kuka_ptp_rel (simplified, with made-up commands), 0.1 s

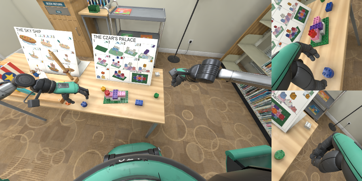R joints 94 84 -101 135 -138 64 -108, 437 -272 134, 0 0 -100, 99 -14 0, 0, tips 15 41 124, 24 50 125, 6 50 125, -10 41 60, -21 40 55. L joints 29 74 -36 108 100 -56 -51, 432 271 74, -1 -1 -100, -39 92 0, 58, tips 15 -10 124, 23 -83 125, 6 -83 125, -10 -40 64, -22 -40 58. Torso joints 229. Base. Camera 138 -9 529, 57 -8 -81, -12 -99 2

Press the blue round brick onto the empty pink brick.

R: PTP_REL {A1 0.00, A2 0.05, A3 0.00, A4 0.08, A5 -0.03, A6 0.02, A7 0.02}
L: PTP_REL {A1 -0.13, A2 0.04, A3 -0.04, A4 -0.05, A5 0.04, A6 0.15, A7 -0.16}
L: GRIP(58.3)
L: SET_ring({ring_x 0.0, ring_y 0.1, ring_z 1.0})
